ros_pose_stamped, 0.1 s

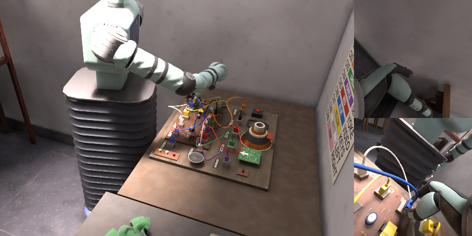R 336 54 869, -6 -14 -99, -96 27 2, 9, tips 13 24 104, 13 54 105, 6 38 54. L 53 305 709, 94 1 34, -27 -61 74, 81, tips 13 10 103, 18 -89 104, 3 -90 105. Base. Camera 329 -1167 1613, -4 82 -56, 100 8 4
right_pose: {position: {x: 0.3357, y: 0.0543, z: 0.8695}, orientation: {x: 0.604, y: -0.794, z: 0.037, w: 0.064}}
right_gripper: {position: 0.0094}
right_thumb: {thumb_x: 0.0126, thumb_y: 0.0239, thumb_z: 0.1041}
right_index: {index_x: 0.0126, index_y: 0.0541, index_z: 0.1053}
right_middle: {middle_x: 0.0057, middle_y: 0.0377, middle_z: 0.0537}
left_pose: {position: {x: 0.0532, y: 0.3047, z: 0.7091}, orientation: {x: 0.513, y: 0.256, z: 0.737, w: 0.359}}
left_gripper: {position: 0.0806}
left_thumb: {thumb_x: 0.0127, thumb_y: 0.0104, thumb_z: 0.1033}
left_index: {index_x: 0.0178, index_y: -0.0891, index_z: 0.1042}
left_middle: {middle_x: 0.0034, middle_y: -0.0896, middle_z: 0.1052}
base: {forward: 0.0000, left: 0.0000, turn_left: 0.000}

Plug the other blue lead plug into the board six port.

right_pose: {position: {x: 0.3358, y: 0.0539, z: 0.8664}, orientation: {x: 0.604, y: -0.794, z: 0.038, w: 0.062}}
right_gripper: {position: 0.0000}
right_thumb: {thumb_x: 0.0131, thumb_y: 0.0310, thumb_z: 0.1023}
right_index: {index_x: 0.0136, index_y: 0.0472, index_z: 0.1035}
right_middle: {middle_x: 0.0057, middle_y: 0.0378, middle_z: 0.0539}
left_pose: {position: {x: 0.0531, y: 0.3045, z: 0.7092}, orientation: {x: 0.513, y: 0.255, z: 0.737, w: 0.359}}
left_thumb: {thumb_x: 0.0127, thumb_y: 0.0102, thumb_z: 0.1033}
left_index: {index_x: 0.0178, index_y: -0.0890, index_z: 0.1043}
left_middle: {middle_x: 0.0034, middle_y: -0.0894, middle_z: 0.1053}
